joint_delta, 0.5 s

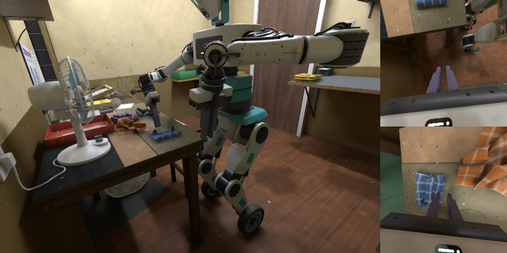R joints 44 50 -58 115 75 -74 59, 399 -123 784, 4 43 -90, -7 -90 -43, 22. L joints 75 74 -77 118 94 -83 -48, 383 296 872, 0 -19 -98, -100 0 0, 16. Torso joints 320. Base. Camera 714 744 1134, -47 -79 -38, -84 53 -6

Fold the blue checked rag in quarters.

R612390439497440299631500 B500500500
